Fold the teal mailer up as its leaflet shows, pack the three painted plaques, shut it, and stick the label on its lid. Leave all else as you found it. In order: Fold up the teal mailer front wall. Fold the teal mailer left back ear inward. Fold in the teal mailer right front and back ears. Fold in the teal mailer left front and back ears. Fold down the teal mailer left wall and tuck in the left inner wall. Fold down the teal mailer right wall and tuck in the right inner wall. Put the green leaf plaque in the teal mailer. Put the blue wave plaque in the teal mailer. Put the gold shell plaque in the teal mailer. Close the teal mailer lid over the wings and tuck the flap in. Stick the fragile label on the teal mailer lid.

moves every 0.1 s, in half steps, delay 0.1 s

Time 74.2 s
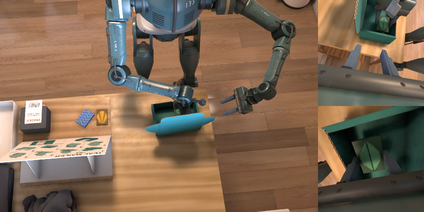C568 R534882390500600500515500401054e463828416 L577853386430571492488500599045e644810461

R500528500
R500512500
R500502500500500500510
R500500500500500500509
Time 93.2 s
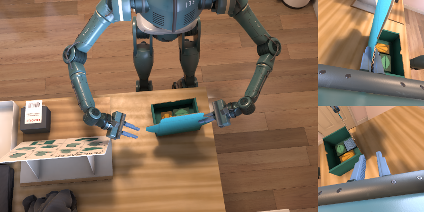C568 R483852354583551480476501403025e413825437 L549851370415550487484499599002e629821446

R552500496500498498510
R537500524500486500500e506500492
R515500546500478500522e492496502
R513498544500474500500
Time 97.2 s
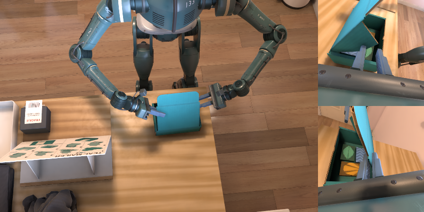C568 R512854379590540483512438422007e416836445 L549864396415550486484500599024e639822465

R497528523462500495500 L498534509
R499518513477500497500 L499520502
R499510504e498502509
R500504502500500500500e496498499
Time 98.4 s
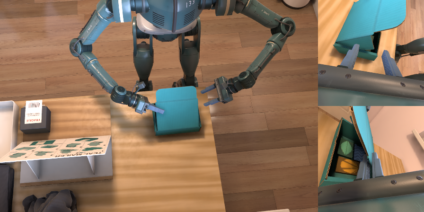C568 R511859383591531474510421440007e415840457 L557854400425565484484506599056e645813467

R500502500 L470410497475492446500
L445432484479490456500
L420456476484490467500
L404480475489492478500
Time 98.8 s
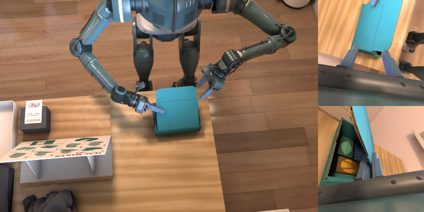C568 R511859383591531474510421440007e415840457 L547836398454583468485528595055e641807452

L398500477495496489500
L392518478499498494500
L391526481
L427518488
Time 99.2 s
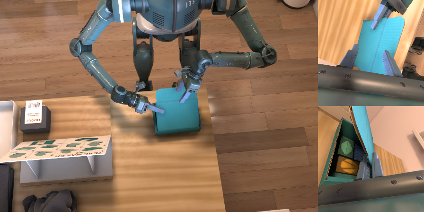C568 R511859383591531474510421440007e415840457 L524837393463585463485534593055e619811429

L474508496500500500500
L498502500
hold
L500502502
L505516511500504500500
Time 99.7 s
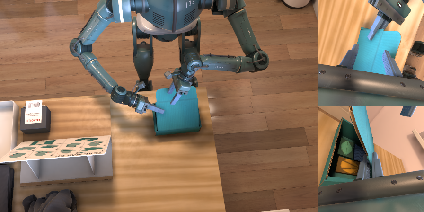C568 R511859383591531474510421440007e415840457 L518839392464585463485534593055e610813424

L507532523500510500500
L505542521
L504550516500504500500
L503556512
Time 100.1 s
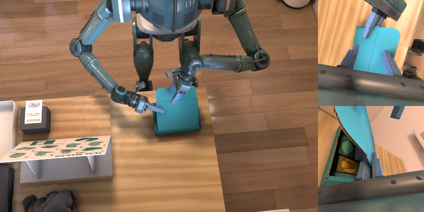C568 R511859384591532475511421440007e415840457 L518844396461585464489534593055e612816427

L504560507
L505556497501500498500
L507548484501500498497
L505536470501500498497
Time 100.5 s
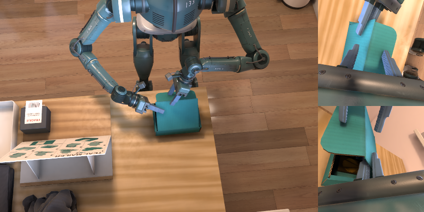C568 R511860384591532475512421440007e415840457 L518854397460585464489534593055e614821431

L506526464501500498488
R500498502497500497500 L506514472
R499502506493498496500 L505510485
R500510510485498495500 L503518497
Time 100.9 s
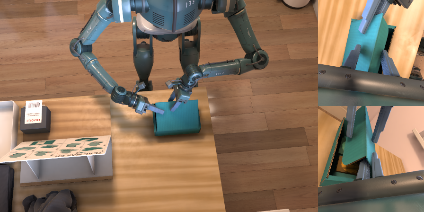C568 R511859383591531473510420441007e415841457 L519858391461585465490534594044e613821431

R499516515479498497500 L503522503
R497520515474500496500 L502524508
R497522515474500496500 L502524508
R499522513477498497500 L501524506
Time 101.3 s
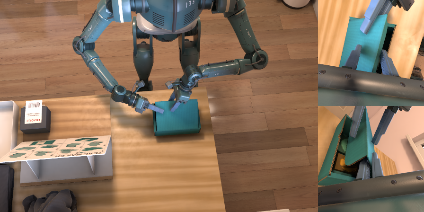C568 R511862385592524469507412454007e418845463 L519862392461585465490534593044e613823432

R498520511481498496500 L503520503
R497514507489500498500 L502514501
R499506504 L503508497
R499504504500498500500
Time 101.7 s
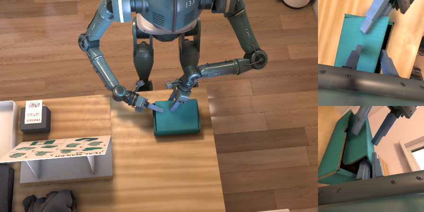C568 R511865386593517466505406467007e422849469 L519865394461585465490534593044e613824434

hold
hold
R499502502502498500517 L503506497500504500506
R493502506 L504508501500510500526
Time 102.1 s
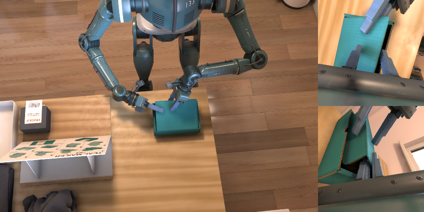C568 R511866386593517466505405468007e422849470 L519865394461585465490534593044e613824434

R468496514 L502512510
R439488521 L501512514501502498500
R421480523500500500500e451468536 L499510513
R414476520505500503506e441456528 L500510508
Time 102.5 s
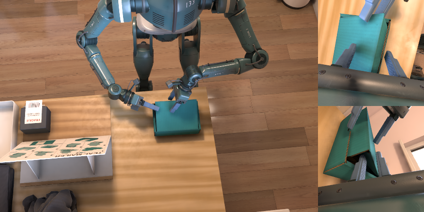C568 R504865389593517467506406467024e418847474 L519867395459585466495535594071e614824435

R413480516531498517500e413420498 L500518508
R416490518557498534500e396380461 L500528508
R414494518566504546500 L500530508
R412494519565508550500 L501526506
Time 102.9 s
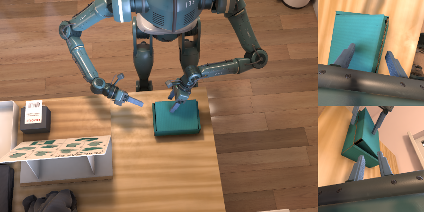C568 R484860393589536473518417447030e400829473 L519870397460585467495534594070e614826436

R408496520559518558500 L501522504
R407498522551526568500 L500518502
R403498523539536577500 L500516502
R396498522528546586500 L500514502
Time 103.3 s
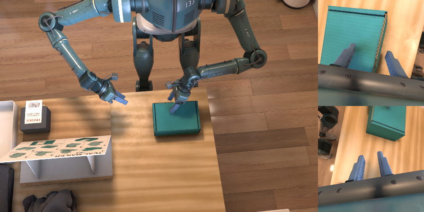C568 R464859398560579489536461415030e389804465 L519875397459585467495534594070e614828437

R394498521515552589500 L500514502
R394496521500554588500 L500510502
R392492519481550585500 L500492502
R394490519463544577500 L503474497506500499460
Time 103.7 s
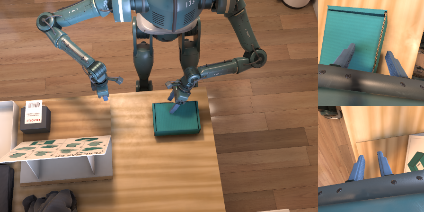C568 R440858403494599489514490402030e389802460 L519875398459584465495536593071e614828438

R395490519447534562500 L512456481510500498460
R397492516433524549500 L524450461518498496460
R398494512426514536500 L540448435529498493460
R398492510424504526500 L555448411539498491460
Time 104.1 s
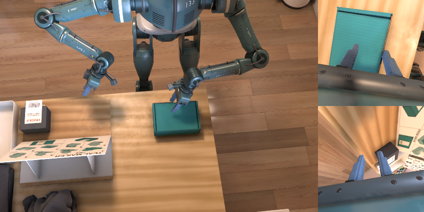C568 R416856407444574463499455411030e386795466 L522867393462588472495528596051e615823434

R393494509427492513500 L542460433532500495460
R389500508432480500500 L515482476514500499466
R384504507447466486500
R386508506465454475500
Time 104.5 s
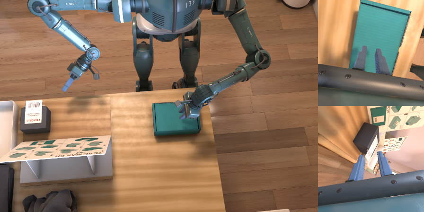C568 R392855409440536429510415448030e385775470 L530859380466594491495508600015e612814427

R395512506480448470500
R407514506493448469500
R415512506499450471500
R428512507503454477500
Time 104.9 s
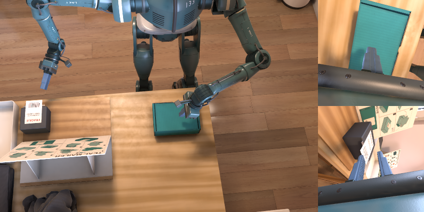C568 R368857410479531407507406467030e387766469 L530859380466594491495508600000e612814427

R444510507504462481500
R470506503504480489500
hold
hold
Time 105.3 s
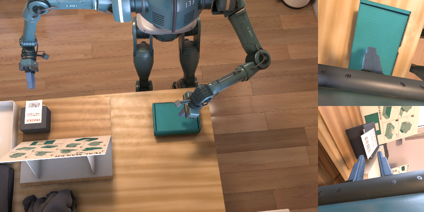C568 R356859412509534407503406466030e385774469 L530860380466594491495508600000e612814427

hold
R501502496496500499500
R506520480479502499500
R510538463465506498496
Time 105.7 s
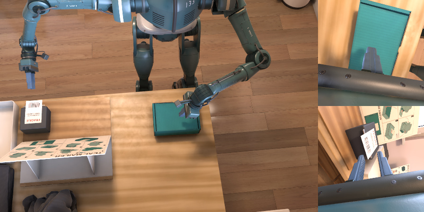C568 R356859411509533406503406467030e385775470 L530860380466594491495508600000e612814427

R504542456460504495500
R496534458464502496495
R499522459475502500500
R502508458485500499500
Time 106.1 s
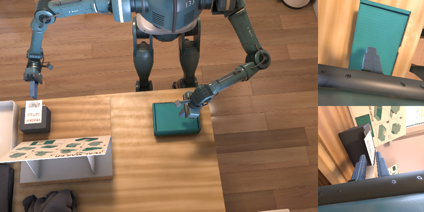C568 R357867402508506401500400494022e386799473 L530860380466594491495508600000e612814427

R502502467
R502502481500500500478
R500500492
hold
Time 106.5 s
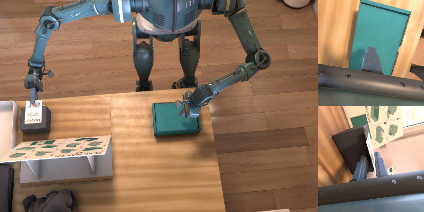C568 R358869395508500400500400500013e388806472 L530860380466594490495508600000e612814427

hold
hold
hold
R498488527
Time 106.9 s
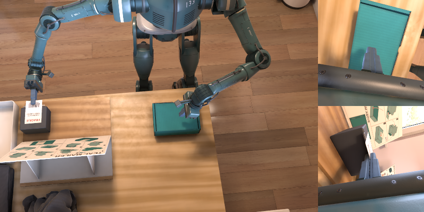C568 R358868395508499400500400501000e388806472 L530860380466594490495508600000e612814427

R501470555
R512440569
R532424564
R566426544
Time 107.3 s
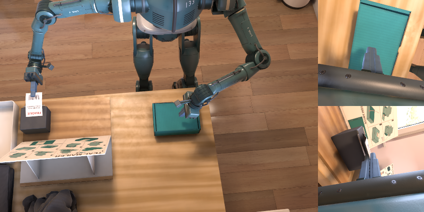C568 R359861405508500400499400500000e385794473 L530860380466594490495508600000e612814427

R598440522
R613460502
R620478488498500500500
R618492478
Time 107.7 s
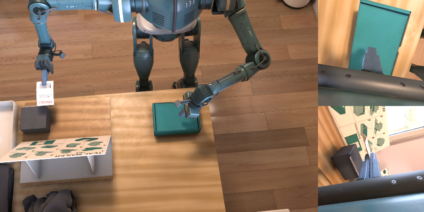C568 R378848411507500400500400500000e385774469 L530860380466594491495508600000e612814427

R615498475
R617504472
R617506472
R619506472
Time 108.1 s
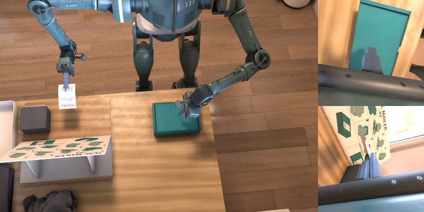C568 R403848406507500400500400500000e385775469 L530860380466594491495508600000e612814427

R619506472500500500500
R617508472
R617508472
R617508472
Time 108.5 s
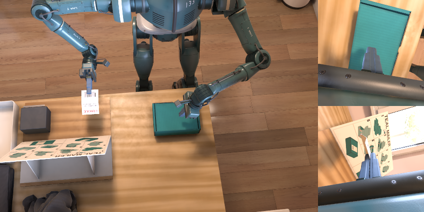C568 R430850400506500400500400500000e385790471 L530860380466594490495508600000e612814427

R617510474
R615510475
R618510478
R620510484e570614483
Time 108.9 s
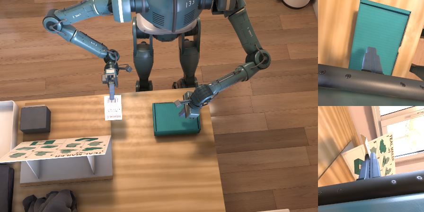C568 R456852394506500400500400500000e392815473 L530860380466594490495508600000e612814427

R625510489e583610478
R626512495e596602481 Le501494498
R628514501e605590485
R622514504e606576487
